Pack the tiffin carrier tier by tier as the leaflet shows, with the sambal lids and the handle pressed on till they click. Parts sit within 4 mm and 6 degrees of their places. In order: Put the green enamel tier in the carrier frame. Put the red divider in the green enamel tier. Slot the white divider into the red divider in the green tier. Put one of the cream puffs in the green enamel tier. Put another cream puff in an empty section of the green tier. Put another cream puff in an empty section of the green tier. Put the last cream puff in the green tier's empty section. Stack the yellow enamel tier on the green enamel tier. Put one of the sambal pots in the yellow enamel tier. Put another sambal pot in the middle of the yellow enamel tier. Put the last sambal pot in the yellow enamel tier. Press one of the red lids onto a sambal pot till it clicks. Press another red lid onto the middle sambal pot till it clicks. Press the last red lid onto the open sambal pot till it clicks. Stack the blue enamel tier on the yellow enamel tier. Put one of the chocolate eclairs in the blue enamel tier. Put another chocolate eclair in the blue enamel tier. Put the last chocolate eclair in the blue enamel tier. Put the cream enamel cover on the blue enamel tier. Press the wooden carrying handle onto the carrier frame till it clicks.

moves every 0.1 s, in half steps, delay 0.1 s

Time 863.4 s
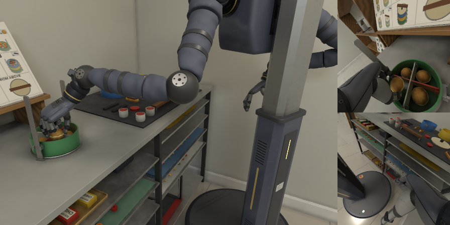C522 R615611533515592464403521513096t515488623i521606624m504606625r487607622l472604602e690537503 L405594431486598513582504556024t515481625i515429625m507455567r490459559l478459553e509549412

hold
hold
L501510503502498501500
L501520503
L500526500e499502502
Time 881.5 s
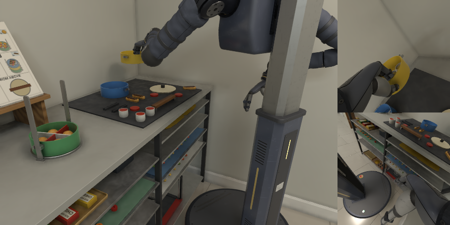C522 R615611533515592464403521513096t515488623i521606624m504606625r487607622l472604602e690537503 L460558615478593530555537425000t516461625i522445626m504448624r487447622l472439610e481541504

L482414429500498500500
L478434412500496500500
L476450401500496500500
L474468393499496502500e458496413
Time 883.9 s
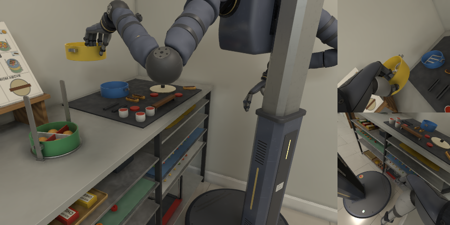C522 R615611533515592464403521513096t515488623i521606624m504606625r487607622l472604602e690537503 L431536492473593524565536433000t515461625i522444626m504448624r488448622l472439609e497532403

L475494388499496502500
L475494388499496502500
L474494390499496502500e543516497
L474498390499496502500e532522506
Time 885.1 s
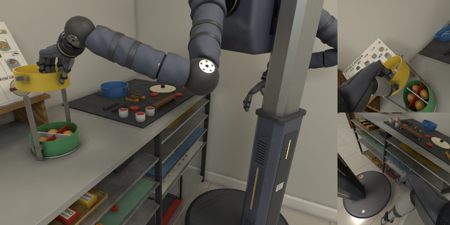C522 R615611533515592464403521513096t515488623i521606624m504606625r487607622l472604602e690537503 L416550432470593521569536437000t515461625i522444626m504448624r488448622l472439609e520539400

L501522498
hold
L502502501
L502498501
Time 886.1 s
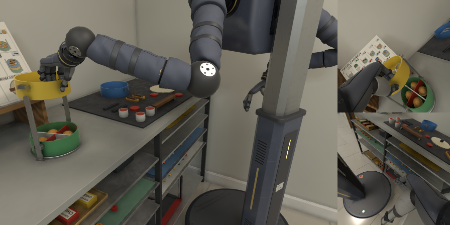C522 R615611533515592464403521513096t515488623i521606624m504606625r487607622l472604602e690537503 L416554432470593520569536437000t515461625i522444626m504448624r488448622l472439609e521540401

L501508503498502496500
L500510500
L500508500
L502506501
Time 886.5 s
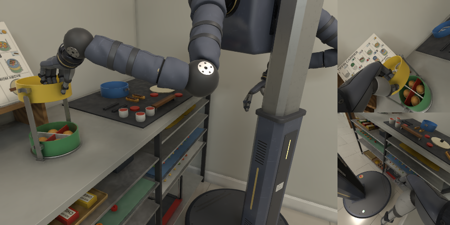C522 R615611533515592464403521513096t515488623i521606624m504606625r487607622l472604602e690537503 L416556432473594519570533436000t515461625i522444626m504448624r488448622l472439609e520539400

L502504504
L502504504
L501504503
L502504501502500501500t498481492l501501500
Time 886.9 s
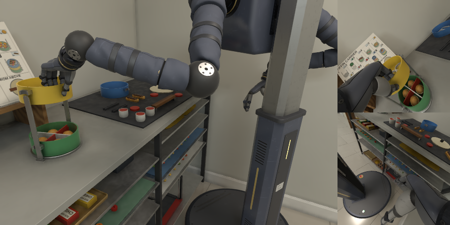C522 R615611533515592464403521513096t515488623i521606624m504606625r487607622l472604602e690537503 L416558433473594519570533436000t515461625i522444626m504448624r488448622l472439609e520540401

L503508499504500500500
L501512498506500499500
L501514498507500500500
L501510498506500502500
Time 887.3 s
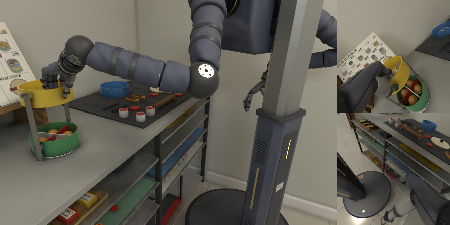C522 R615611533515592464403521513096t515488623i521606624m504606625r487607622l472604602e690537503 L417560432474594522570534437000t515461625i522445626m504448624r488448622l473439609e521541402

L501506498504500500500
L500500500
hold
hold
hold
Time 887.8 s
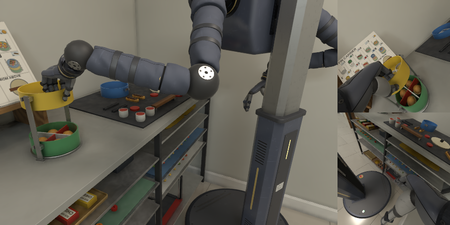C522 R615611533515592464403521513096t515488623i521606624m504606625r487607622l472604602e690537503 L417561432474594524570535438000t515461625i522445626m504448624r488448622l473439610e521542402

Ll499501500
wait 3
L502512501
L502530501
L503550499
L501562498501498503500
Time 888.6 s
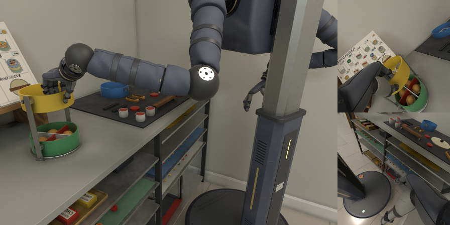C522 R615611533515592464403521513096t515488623i521606624m504606625r487607622l472604602e690537503 L417566433474594524570535438000t515461625i522445626m504448624r488448622l473440610e522544404

L500568500
L502566501
L502558501
L502546501
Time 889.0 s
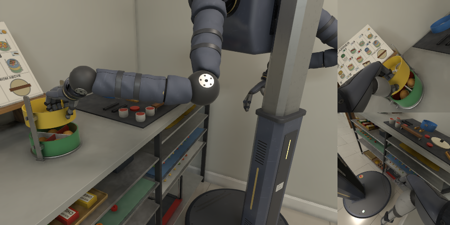C522 R615611533515592464403521513096t515488623i521606624m504606625r487607622l472604602e690537503 L417581432474593524570535439000t515461625i522445626m504448624r488448622l473439610e523549409

L502532501
L503520499
L500514500
L500512500500498500500t499485495i499509497
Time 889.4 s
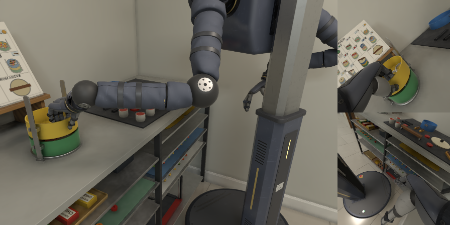C522 R615611533515592464403521513096t515488623i521606624m504606625r487607622l472604602e690537503 L417587432474593524570536439000t515462625i522445626m504448624r488448622l473439610e523551411

Lt500495499i500503499m500501500r500501500
Lt500501500i500499500m500499500r500499500l500499500
Lt500502500i500498500m500498500r500498500l500497500
Lt500503500i500497500m500496500r500496500
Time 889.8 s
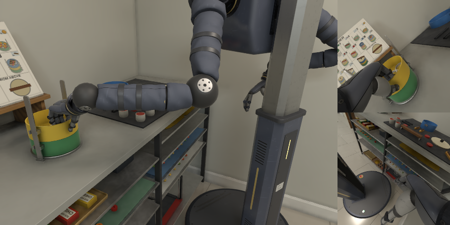C522 R615611533515592464403521513096t515488623i521606624m504606625r487607622l472604602e690537503 L417588432474594523571535439003t515463625i522443626m504447624r488447622l473439610e523551411

Lt500504500i500496500m500495500r500495500l500495500
Lt500508499i500491499m500490500r500493499l500492500
Li500493499r500492499l500496500
Lm500494501r500493500
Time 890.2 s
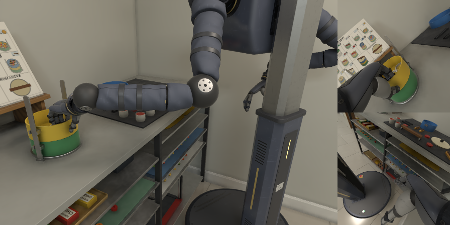C522 R615611533515592464403521513096t515488623i521606624m504606625r487607622l472604602e690537503 L417588432473593524571536439017t515469625i521437626m504439624r488440622l473432610e523551411

Lt500501500
L500498500i499500500
L500484500
L500470500
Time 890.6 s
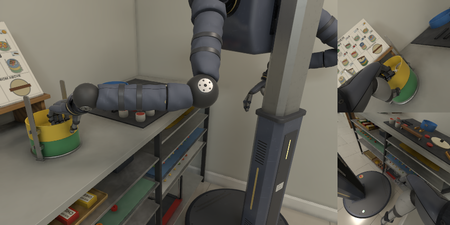C522 R615611533515592464403521513096t515488623i521606624m504606625r487607622l472604602e690537503 L417588432473593524571536439022t515472624i521434625m504435625r488435622l473432610e523551411

L500464500
L500468500
L500482500
hold
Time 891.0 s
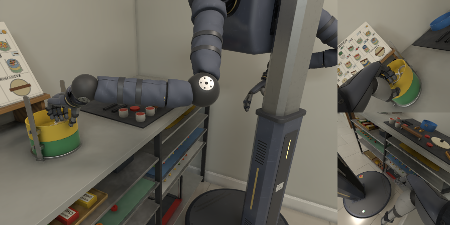C522 R615611533515592464403521513096t515488623i521606624m504606625r487607622l472604602e690537503 L417582432473593523571536439022t515472624i521434625m504435625r488435622l473432610e523549409

hold
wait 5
Lt499501500i500498501
Lt499510502i499489503m500508494r500504497l500502499
Lt499524502i497475502m501519477r501519484l503513494
